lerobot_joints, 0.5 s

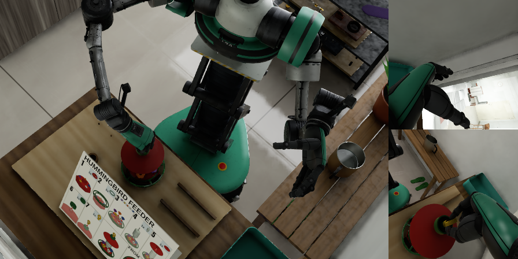R joints 88 41 -95 84 122 -67 -67, 478 -97 248, 0 -2 -100, -19 98 -2, 7, tips 14 31 125, 15 62 126, 6 44 75, -10 40 66, -22 39 59. L joints 51 23 12 120 24 -88 110, 529 321 674, 83 -55 10, -55 -78 30, 96, tips 15 12 123, 21 -106 124, 4 -106 125, -13 -107 122, -28 -104 102. Torso joints 374. Base. Camera 1011 224 1628, -43 -13 -89, -47 88 10
{"right_j1.pos": 88.4, "right_j2.pos": 41.3, "right_j3.pos": -94.7, "right_j4.pos": 84.0, "right_j5.pos": 121.6, "right_j6.pos": -66.5, "right_j7.pos": -66.8, "right_grip.pos": 7, "right_thumb_x.pos": 14.2, "right_thumb_y.pos": 31.5, "right_thumb_z.pos": 124.8, "right_index_x.pos": 15.3, "right_index_y.pos": 62.3, "right_index_z.pos": 125.8, "right_middle_x.pos": 6.3, "right_middle_y.pos": 43.8, "right_middle_z.pos": 74.6, "right_ring_x.pos": -9.8, "right_ring_y.pos": 40.2, "right_ring_z.pos": 65.8, "right_little_x.pos": -21.7, "right_little_y.pos": 39.3, "right_little_z.pos": 59.2, "left_j1.pos": 51.1, "left_j2.pos": 23.4, "left_j3.pos": 11.9, "left_j4.pos": 120.4, "left_j5.pos": 24.2, "left_j6.pos": -88.0, "left_j7.pos": 110.4, "left_grip.pos": 100, "left_thumb_x.pos": 15.0, "left_thumb_y.pos": 12.0, "left_thumb_z.pos": 123.1, "left_index_x.pos": 21.1, "left_index_y.pos": -105.6, "left_index_z.pos": 124.2, "left_middle_x.pos": 4.0, "left_middle_y.pos": -106.2, "left_middle_z.pos": 125.3, "left_ring_x.pos": -12.6, "left_ring_y.pos": -106.9, "left_ring_z.pos": 121.5, "left_little_x.pos": -28.1, "left_little_y.pos": -104.4, "left_little_z.pos": 102.2, "t1.pos": 374.5, "forward.pos": 0.0, "left.pos": 0.0, "turn_left.pos": 0.0}

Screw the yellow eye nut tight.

{"right_j1.pos": 98.1, "right_j2.pos": 51.4, "right_j3.pos": -107.9, "right_j4.pos": 108.2, "right_j5.pos": 83.7, "right_j6.pos": -40.7, "right_j7.pos": 10.3, "right_grip.pos": 7, "right_thumb_x.pos": 16.1, "right_thumb_y.pos": 31.1, "right_thumb_z.pos": 125.0, "right_index_x.pos": 14.7, "right_index_y.pos": 63.1, "right_index_z.pos": 125.9, "right_middle_x.pos": 6.2, "right_middle_y.pos": 43.9, "right_middle_z.pos": 74.9, "right_ring_x.pos": -9.6, "right_ring_y.pos": 40.4, "right_ring_z.pos": 65.7, "right_little_x.pos": -21.5, "right_little_y.pos": 39.4, "right_little_z.pos": 59.2, "left_j1.pos": 50.2, "left_j2.pos": 23.2, "left_j3.pos": 12.0, "left_j4.pos": 120.6, "left_j5.pos": 24.1, "left_j6.pos": -87.5, "left_j7.pos": 110.3, "left_grip.pos": 100, "left_thumb_x.pos": 15.0, "left_thumb_y.pos": 12.0, "left_thumb_z.pos": 123.1, "left_index_x.pos": 21.1, "left_index_y.pos": -105.6, "left_index_z.pos": 124.2, "left_middle_x.pos": 4.0, "left_middle_y.pos": -106.2, "left_middle_z.pos": 125.3, "left_ring_x.pos": -12.6, "left_ring_y.pos": -106.9, "left_ring_z.pos": 121.5, "left_little_x.pos": -28.1, "left_little_y.pos": -104.4, "left_little_z.pos": 102.2, "t1.pos": 378.2, "forward.pos": 0.0, "left.pos": 0.1, "turn_left.pos": 0.0}
